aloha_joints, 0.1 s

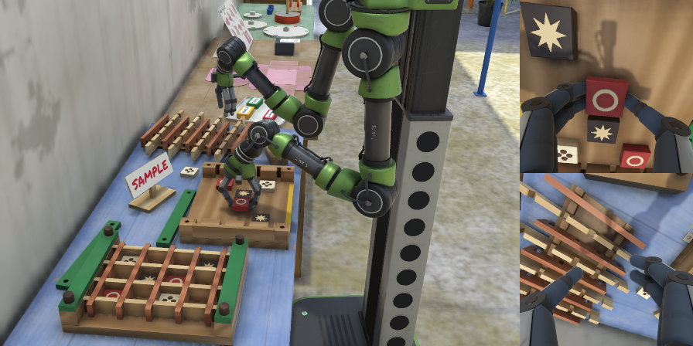R joints 18 6 129 -30 -104 -145, 438 -390 170, 0 0 -100, -38 93 0, 61, tips 0 -40 146, 12 38 147, -12 38 147. L joints -32 -13 125 -15 -77 -158, 391 61 50, -2 0 -100, 99 -14 -2, 43, tips 0 29 144, 12 -31 146, -12 -31 146. Torso joints 630. Base. Camera 410 1507 914, -5 -88 -47, -100 5 1
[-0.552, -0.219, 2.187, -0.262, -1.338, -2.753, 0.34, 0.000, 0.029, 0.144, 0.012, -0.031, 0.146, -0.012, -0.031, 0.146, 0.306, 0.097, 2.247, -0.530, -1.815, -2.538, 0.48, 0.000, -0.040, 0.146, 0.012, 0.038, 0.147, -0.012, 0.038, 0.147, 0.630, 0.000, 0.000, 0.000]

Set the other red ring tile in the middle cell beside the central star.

[-0.545, -0.212, 2.170, -0.254, -1.334, -2.756, 0.22, 0.000, -0.003, 0.130, 0.012, -0.003, 0.137, -0.012, -0.003, 0.137, 0.306, 0.097, 2.247, -0.530, -1.815, -2.538, 0.48, 0.000, -0.039, 0.146, 0.012, 0.039, 0.147, -0.012, 0.039, 0.147, 0.630, 0.000, 0.000, 0.000]
